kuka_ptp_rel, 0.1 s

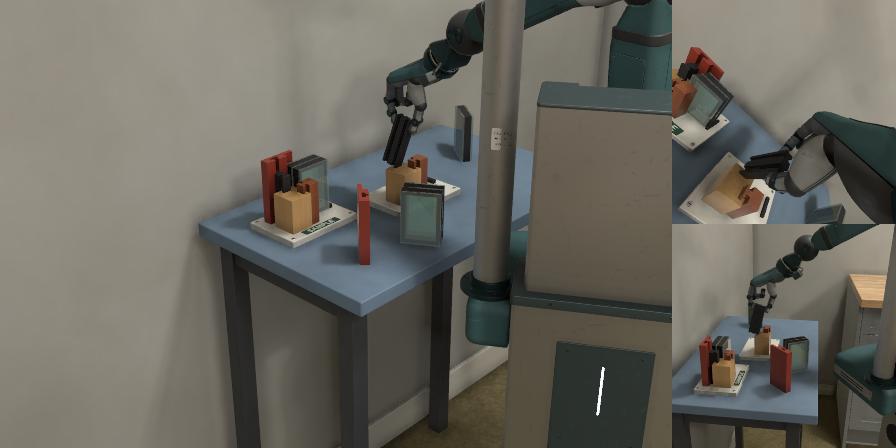R joints -56 -9 128 16 -4, 302 381 164, 11 9 -99, 51 85 13, 18, tips 14 24 124, 14 69 125, 7 45 63. Torso joints 491. Base. Camera -1336 50 781, 86 24 -44, 26 -96 -2

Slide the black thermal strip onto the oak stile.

PTP_REL {A1 -0.12, A2 0.08, A3 0.06, A4 -0.13, A5 0.09}
GRIP(2.5)
